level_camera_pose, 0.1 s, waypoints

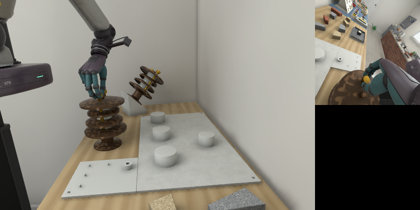R -212 162 720, 1 100 0, -29 0 -96, 17, tips 15 30 124, 24 61 125, 7 63 126, -10 42 56, -22 42 51. Base. Camera 1197, -1 28 96, 100 5 0
R447540430501600500471500404017t500500500i500500500m500500500r500500500l500500500 B500500500

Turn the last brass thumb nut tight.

R447540430500600500406500467002t502519494i498492498m499491496r499499501l501499502
